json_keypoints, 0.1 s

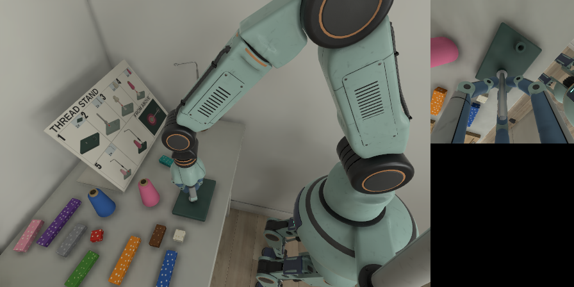R 396 115 84, -1 0 -100, -100 -10 1, 16, tips 0 -16 147, 14 8 147, -14 8 146. Base. Camera 209 419 668, 23 -64 -73, -94 -33 -1
{"arm": {"points": [397.5, 115.3, 203.6, 413.9, 117.1, 83.4, 377.9, 113.6, 83.8], "thumb": [0.0, -16.1, 146.8], "index": [14.0, 7.9, 146.6], "middle": [-14.1, 8.0, 146.3]}, "base": [0.0, 0.0, 0.000]}

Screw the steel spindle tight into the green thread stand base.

{"arm": {"points": [397.4, 115.0, 203.5, 411.1, 116.5, 83.3, 380.6, 113.7, 83.7], "thumb": [0.0, -10.1, 146.8], "index": [10.0, 5.8, 146.6], "middle": [-10.1, 6.0, 146.3]}, "base": [-0.1, -0.1, 0.000]}
